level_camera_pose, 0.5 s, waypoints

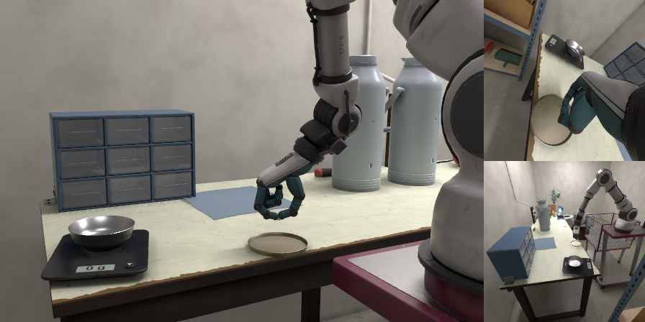R 70 272 865, 0 100 0, -100 0 0, 0, tips 18 38 106, 20 51 107, 7 45 64, -10 42 57. Camera 326, 0 17 98, 100 0 0
R517568466500600500400500500000t500500500i500500500m500500500r500500500

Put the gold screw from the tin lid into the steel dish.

R495561463t501503499i501496498m500500501r500499501
